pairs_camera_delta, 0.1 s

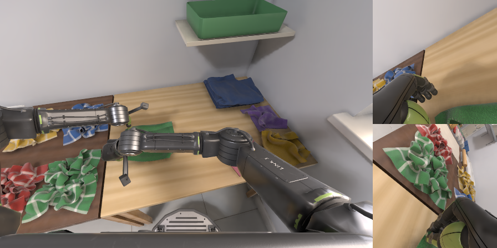R -267 138 595, -2 34 94, -100 3 -3, 0, tips 15 40 126, 20 51 126, 3 52 126, -13 47 122, -28 49 109. L -289 5 717, -4 58 81, 55 69 -47, 64, tips 15 -7 125, 21 -86 125, 4 -86 125, -12 -87 121, -27 -87 109. Base. Head 0 52. Camera 1394, 0 -62 -79

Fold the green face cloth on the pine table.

R: position x=+0 y=+0 z=+0 thumb thumb_x=+4 thumb_y=+34 thumb_z=-16 index index_x=-1 index_y=-18 index_z=-9 middle middle_x=+1 middle_y=-10 middle_z=-5 ring ring_x=+0 ring_y=+0 ring_z=+0 little little_x=+0 little_y=+1 little_z=+0 | L: position x=+4 y=+11 z=+13 rotation rx=+0.9 ry=+2.3 rz=+3.8 grip=+1 thumb thumb_x=+0 thumb_y=+0 thumb_z=+0 index index_x=+0 index_y=+0 index_z=+0 middle middle_x=+0 middle_y=-1 middle_z=+0 ring ring_x=+0 ring_y=+0 ring_z=+0 little little_x=+0 little_y=+0 little_z=+0 | base forward=+0 left=+0 turn_left=+0.0
